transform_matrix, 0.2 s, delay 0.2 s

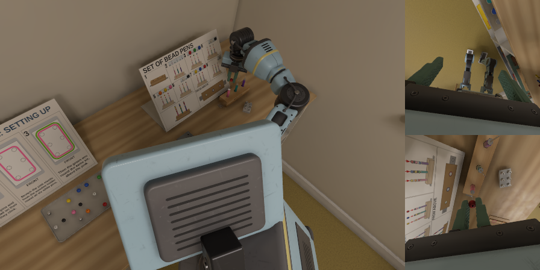R 63 -776 935, 0 0 -100, -97 23 0, 14. L 340 135 1044, 0 0 -100, 0 -100 0, 110. Base. Camera 217 66 1741, -4 -55 -83, -100 -5 8
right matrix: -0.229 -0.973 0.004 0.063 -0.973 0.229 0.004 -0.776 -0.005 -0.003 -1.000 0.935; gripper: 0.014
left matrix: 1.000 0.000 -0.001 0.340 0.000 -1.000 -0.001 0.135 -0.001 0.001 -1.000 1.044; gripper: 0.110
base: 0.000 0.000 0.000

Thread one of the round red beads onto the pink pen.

right matrix: -0.229 -0.973 0.005 0.063 -0.973 0.229 0.003 -0.776 -0.004 -0.004 -1.000 0.921; gripper: 0.000
